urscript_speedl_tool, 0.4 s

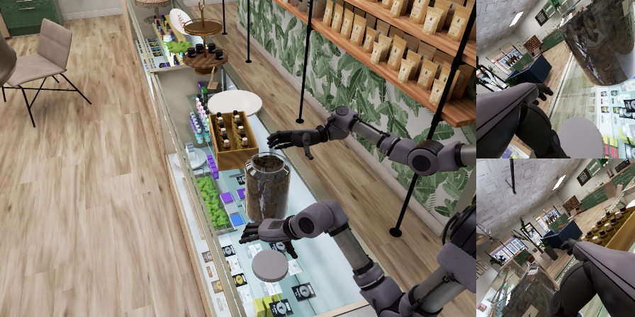R 161 808 1067, -56 27 -78, -81 1 59, 96, tips 15 -37 108, 29 132 104, 5 134 105, -19 133 102, -45 125 82. L 82 904 732, -8 100 3, 85 8 -51, 96, tips 15 30 113, 28 -123 113, 5 -124 114, -18 -123 111, -43 -118 91. Base. Camera 1969, -1 62 79, 100 2 0

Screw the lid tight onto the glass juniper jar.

speedl(in_tool([0.001, -0.004, 0.047, 0.00, 0.02, 0.00]), a=5) # right
rq_move(0) # right
set_thumb([0.000, 0.000, 0.000]) # right
set_index([0.000, 0.000, 0.000]) # right
set_middle([0.000, 0.000, 0.000]) # right
set_ring([0.000, 0.000, 0.000]) # right
set_little([0.000, 0.000, 0.000]) # right
speedl(in_tool([0.008, 0.008, 0.089, -0.07, -0.02, 0.00]), a=5) # left
rq_move(0) # left
set_thumb([0.000, 0.000, 0.000]) # left
set_index([0.000, 0.000, 0.000]) # left
set_middle([0.000, 0.000, 0.000]) # left
set_ring([0.000, 0.000, 0.000]) # left
set_little([0.000, 0.000, 0.000]) # left
set_base([0.000, 0.000, 0.000])
